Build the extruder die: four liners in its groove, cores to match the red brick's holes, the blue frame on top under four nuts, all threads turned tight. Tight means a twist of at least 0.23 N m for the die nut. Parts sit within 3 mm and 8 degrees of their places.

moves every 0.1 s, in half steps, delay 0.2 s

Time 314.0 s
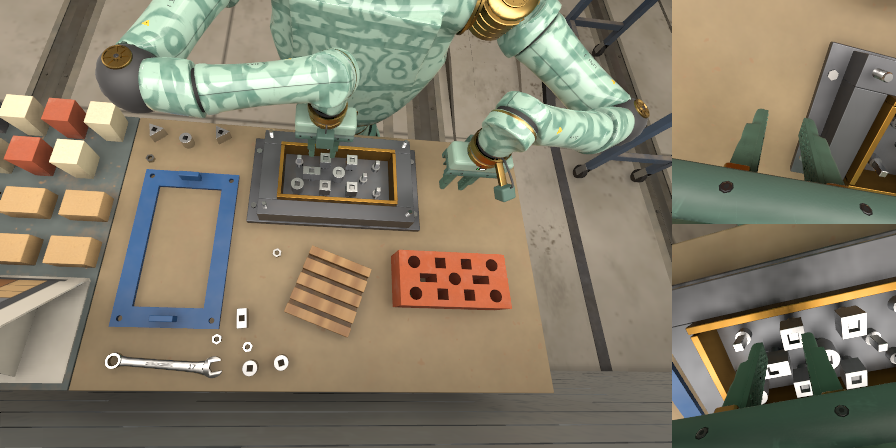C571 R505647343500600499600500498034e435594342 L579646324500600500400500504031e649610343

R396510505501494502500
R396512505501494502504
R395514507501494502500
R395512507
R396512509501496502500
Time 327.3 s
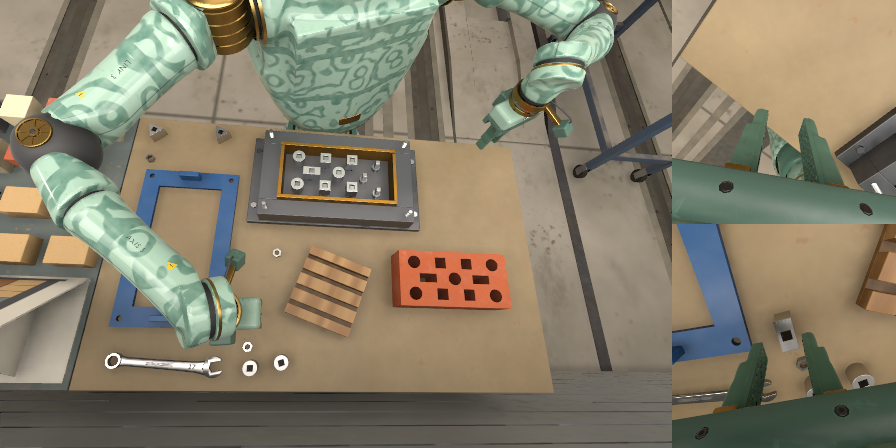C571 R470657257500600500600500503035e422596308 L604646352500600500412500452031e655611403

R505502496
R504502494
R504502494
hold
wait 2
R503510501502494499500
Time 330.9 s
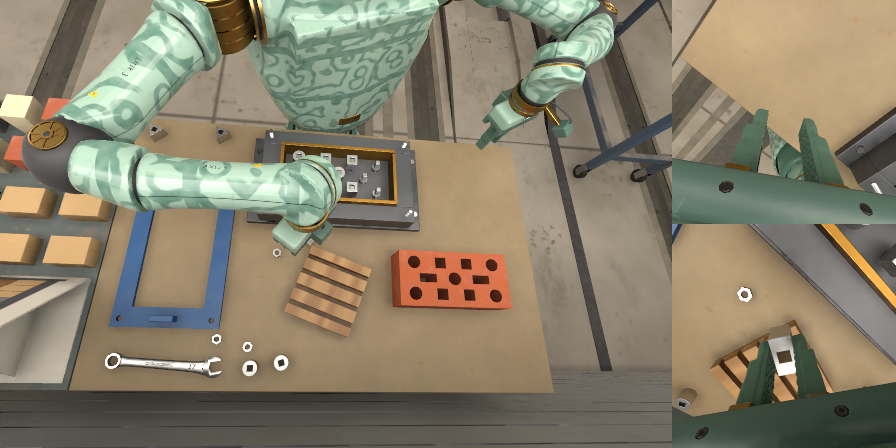C571 R505646299500600499554501584019e436589300 L604646352500600500412500452031e655611403

R590502601502454499500
R588504602502454499500
R584504595502456499500
R570502578502464499500
R550502557502474499500
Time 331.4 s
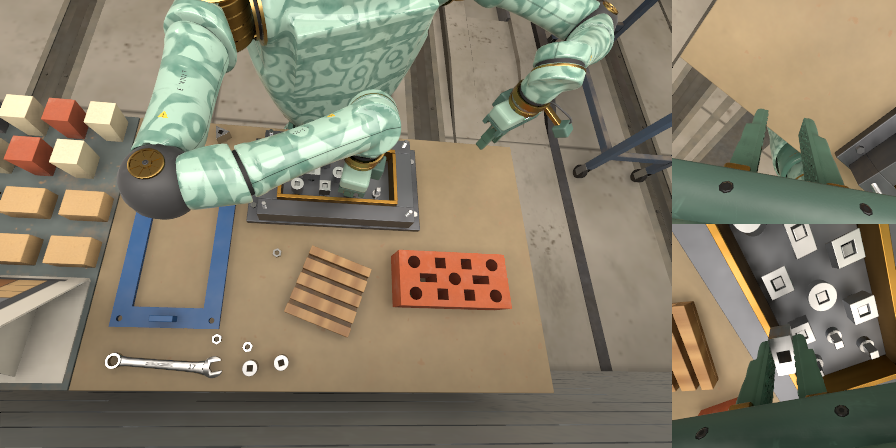C571 R527646326500600500515501599019e465589294 L604646352500600500412500452031e655611403

R529502530
R511502509502496499500
hold
R504502499
hold
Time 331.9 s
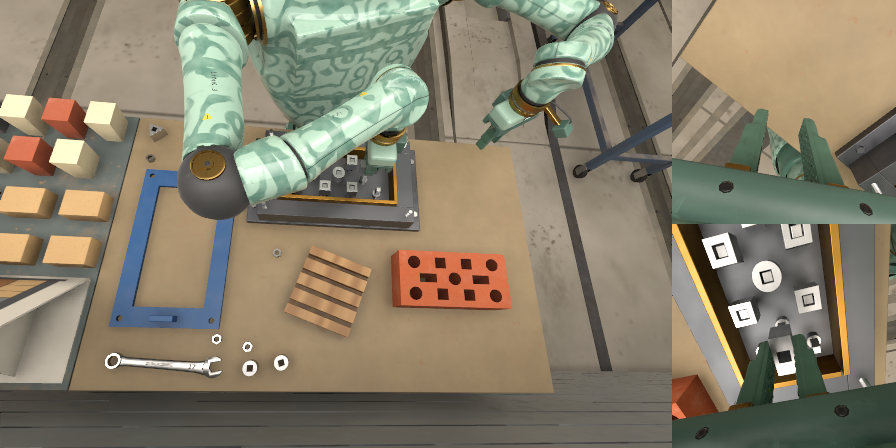C571 R533646334500600500503500600019e475589294 L604646352500600500412500452031e655611403

hold
hold
R501510496
R498520494498498501500
R501520496
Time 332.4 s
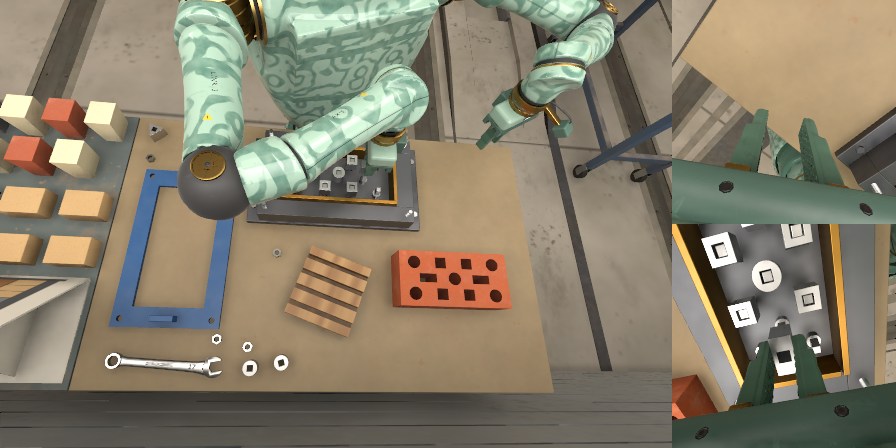C571 R533647334500600500503500600019e475590294 L604646352500600500412500452031e655611403

R503516497
R504512499
R504512499
R504514499
R504518499
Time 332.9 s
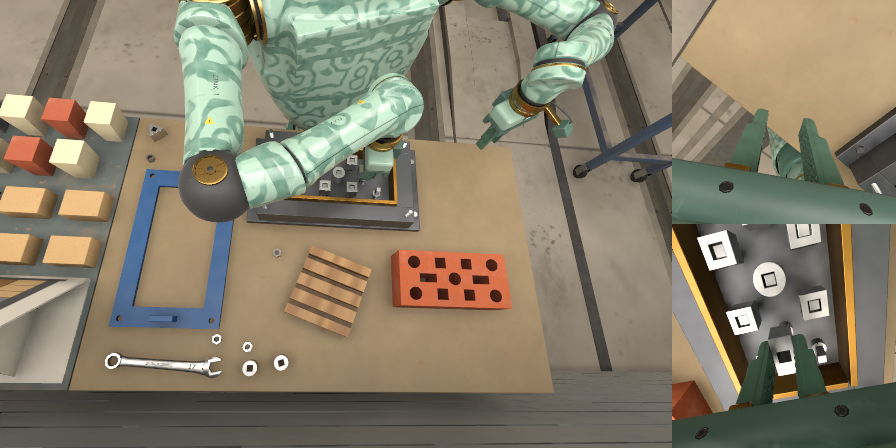C571 R533651333500600500502500600019e475592294 L604646352500600500412500452031e655611403

R502522499
R503522497
R503518497
R503516497
hold
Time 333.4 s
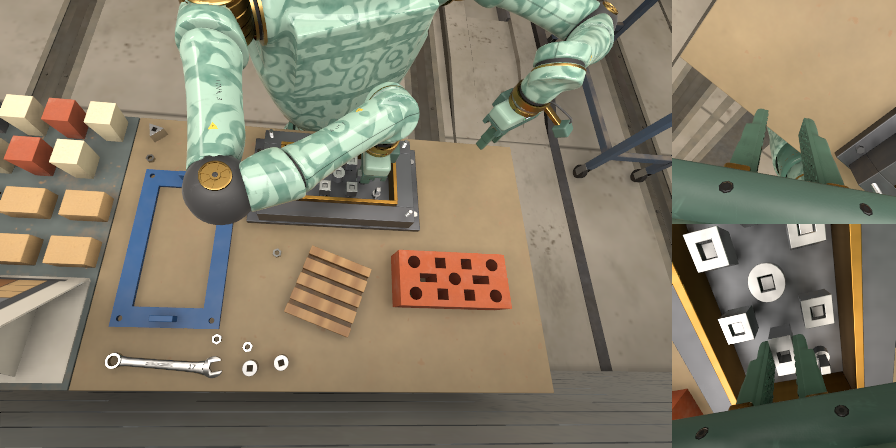C571 R533655333500600500502500600019e475595294 L604646352500600500412500452031e655611403

hold
R503506497
R503508497
hold
hold
R504502499
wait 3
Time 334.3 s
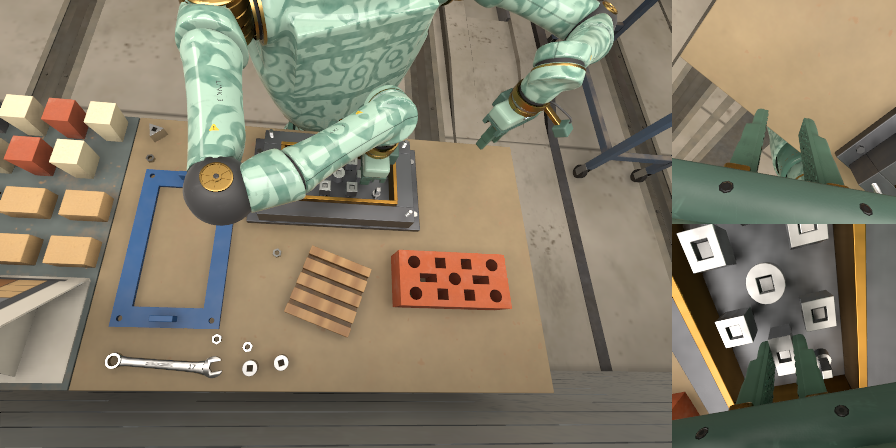C571 R533656333500600500502500600019e475595294 L604646352500600500412500452031e655611403

R503502497500500500510
R503502497500500500507
hold
hold
R502492499
R504470499
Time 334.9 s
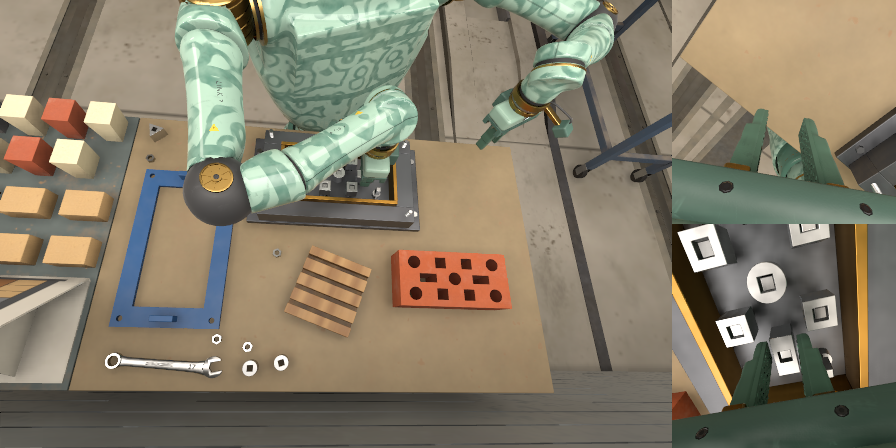C571 R533656333500600500502500600026e475595294 L604646352500600500412500452031e655611403

R498454486500502500503
R484458457
R473476429500502500503
R464496411
R461508406
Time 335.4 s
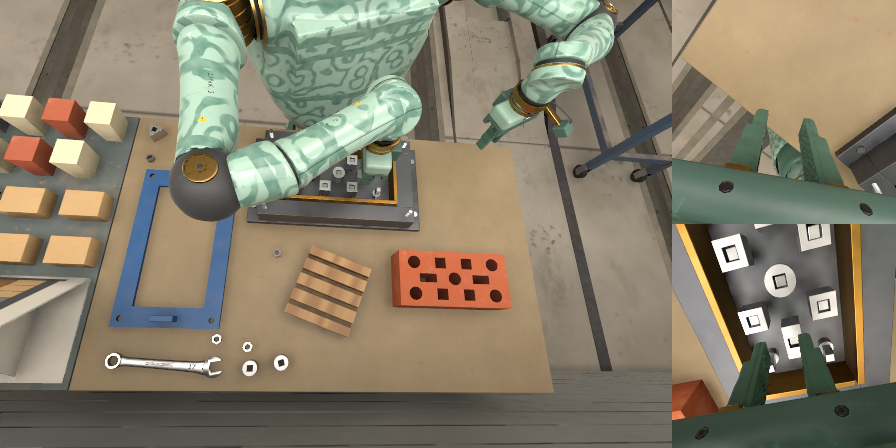C571 R530647327500600499503501600030e467588294 L604646352500600500412500452031e655611403

R460512404501502502500
R461514401501502502504
R459514402500502500500
R460514404
R460514404498502501500
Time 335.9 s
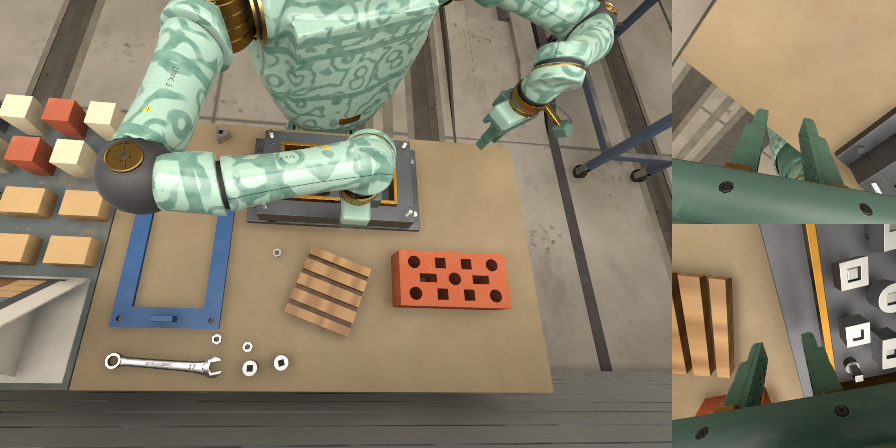C571 R519649302500600500505500600034e449588296 L604646352500600500412500452031e655611403

R461514401498502501503
R461514401
R459514402
R459514402498502501500
R462514403498502501504
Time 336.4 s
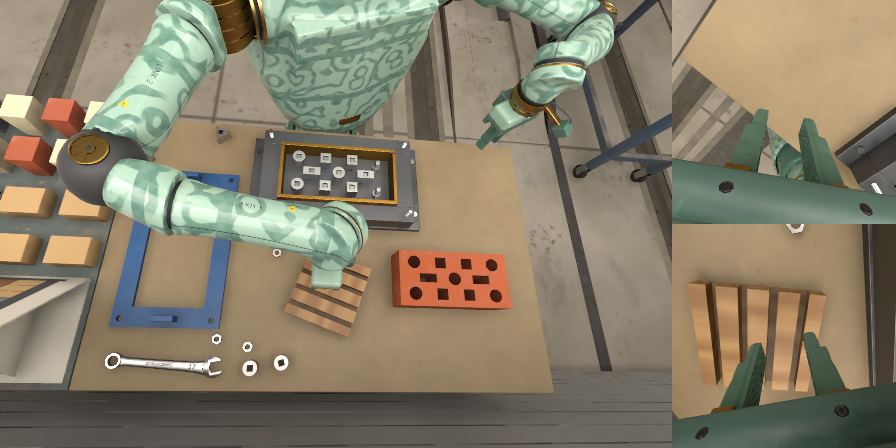C571 R507652276500600500506500600037e442588298 L604646352500600500412500452031e655611403

R462514403
R462514403500502500500
R462516403
R466514410498502501503
R472512427
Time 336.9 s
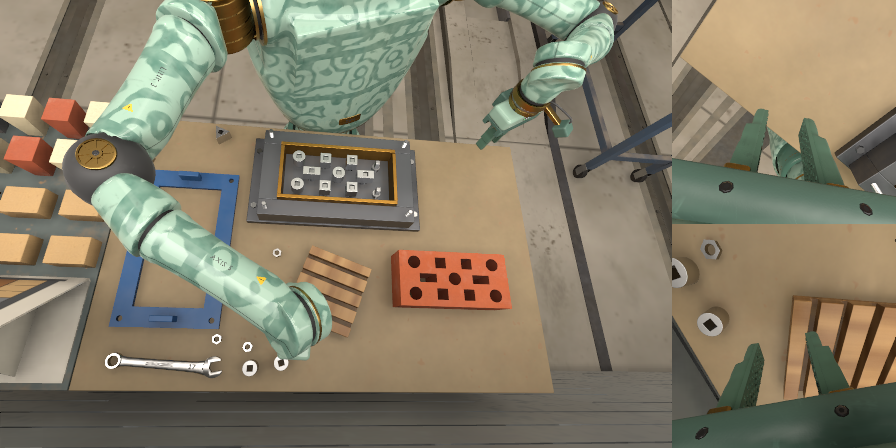C571 R496655250501600501508499600041e446590297 L604646352500600500412500452031e655611403

R481508449
R493506473
hold
hold
hold
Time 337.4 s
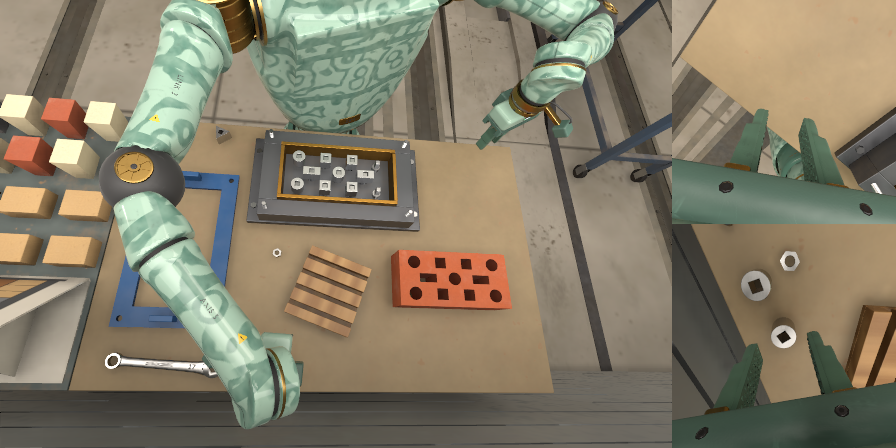C571 R490657236501600500508500600044e453592295 L604646352500600500412500452031e655611403

hold
R504508499500492500500
R504514499500486500500
R504524499501488502500
R504534499501492502500
